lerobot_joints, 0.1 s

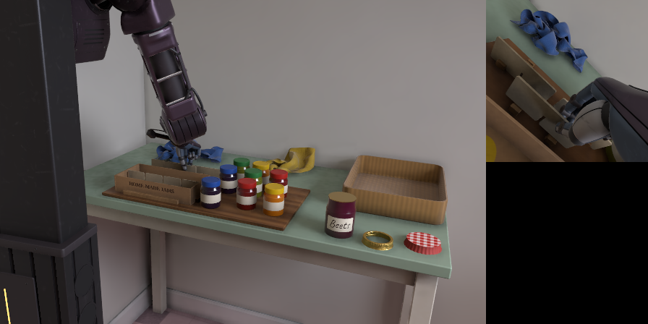R joints 18 13 -37 75 -8 -50 46, 518 -81 861, 7 0 -100, 100 -4 7, 0, tips 13 34 103, 19 44 106, 4 43 104, -8 32 50, -18 33 47. Torso joints 862. Base. Camera -751 -594 1315, 92 24 -30, 26 -97 3
{"j1.pos": 17.5, "j2.pos": 12.7, "j3.pos": -37.1, "j4.pos": 75.5, "j5.pos": -7.6, "j6.pos": -50.3, "j7.pos": 45.7, "grip.pos": 0, "thumb_x.pos": 12.7, "thumb_y.pos": 34.2, "thumb_z.pos": 103.5, "index_x.pos": 19.2, "index_y.pos": 44.4, "index_z.pos": 105.6, "middle_x.pos": 4.3, "middle_y.pos": 43.4, "middle_z.pos": 104.2, "ring_x.pos": -7.8, "ring_y.pos": 32.0, "ring_z.pos": 49.6, "little_x.pos": -17.6, "little_y.pos": 33.5, "little_z.pos": 47.4, "t1.pos": 861.7, "forward.pos": 0.0, "left.pos": 0.0, "turn_left.pos": 0.0}

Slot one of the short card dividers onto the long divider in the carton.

{"j1.pos": 19.6, "j2.pos": 19.7, "j3.pos": -40.2, "j4.pos": 84.9, "j5.pos": 5.6, "j6.pos": -52.3, "j7.pos": 34.5, "grip.pos": 0, "thumb_x.pos": 16.1, "thumb_y.pos": 59.2, "thumb_z.pos": 90.4, "index_x.pos": 16.6, "index_y.pos": 31.8, "index_z.pos": 99.8, "middle_x.pos": 4.2, "middle_y.pos": 31.7, "middle_z.pos": 97.4, "ring_x.pos": -8.0, "ring_y.pos": 32.0, "ring_z.pos": 49.8, "little_x.pos": -17.2, "little_y.pos": 33.5, "little_z.pos": 47.5, "t1.pos": 861.8, "forward.pos": -0.2, "left.pos": -0.1, "turn_left.pos": 0.0}
